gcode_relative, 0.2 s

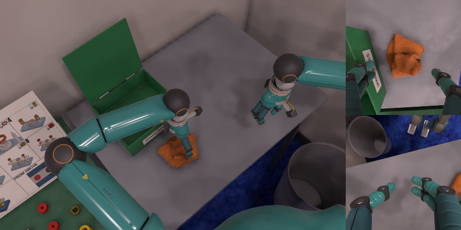R 453 -132 151, 0 2 -100, -32 95 2, 30, tips 0 -24 146, 12 23 147, -12 23 147. L 448 154 102, 3 1 -100, -94 -33 -3, 110, tips 0 64 146, 12 -63 147, -12 -63 147. Base. Camera 4 190 1042, 49 -3 -87, -17 -98 -6

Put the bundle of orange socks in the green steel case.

T1 G91 G1 X-0.2 Y-1.0 Z0.0 A0.0 B0.0 C0.0 S30.0
T2 G91 G1 X-0.6 Y-0.4 Z-0.6 A0.0 B0.0 C0.0 S109.7
